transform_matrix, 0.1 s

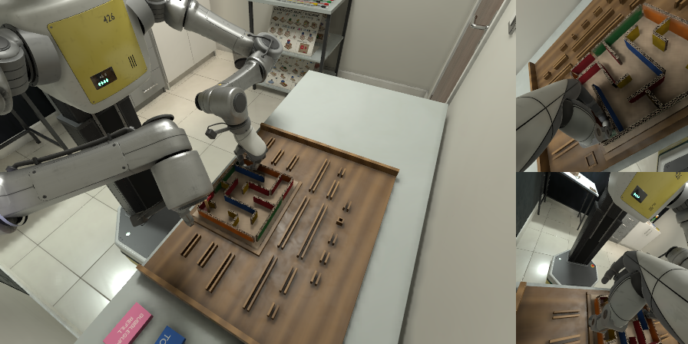R 519 -220 165, 0 0 -100, -87 49 0, 42, tips 12 10 134, 16 91 136, 7 47 80, -11 44 71. L 514 57 49, -35 8 -93, -94 -4 35, 3, tips 16 -37 134, 17 -64 135, 7 -47 70, -11 -46 62. Base. Camera 865 -427 698, -35 55 -76, 86 50 -3
right matrix: -0.491 -0.871 -0.004 0.519 -0.871 0.491 -0.001 -0.220 0.003 0.003 -1.000 0.165; gripper: 0.042; thumb: 0.012 0.010 0.134; index: 0.016 0.091 0.136; middle: 0.007 0.047 0.080; ring: -0.011 0.044 0.071
left matrix: 0.008 -0.935 -0.354 0.514 -0.996 -0.039 0.081 0.057 -0.089 0.352 -0.932 0.049; gripper: 0.003; thumb: 0.016 -0.037 0.134; index: 0.017 -0.064 0.135; middle: 0.007 -0.047 0.070; ring: -0.011 -0.046 0.062
base: 0.000 0.000 0.000

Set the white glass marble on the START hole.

right matrix: -0.491 -0.871 -0.004 0.519 -0.871 0.491 0.000 -0.220 0.002 0.003 -1.000 0.165; thumb: 0.013 0.010 0.134; index: 0.016 0.091 0.135; ring: -0.011 0.043 0.070
left matrix: 0.009 -0.936 -0.353 0.514 -0.996 -0.040 0.080 0.057 -0.089 0.350 -0.932 0.049; thumb: 0.016 -0.036 0.134; index: 0.017 -0.065 0.135
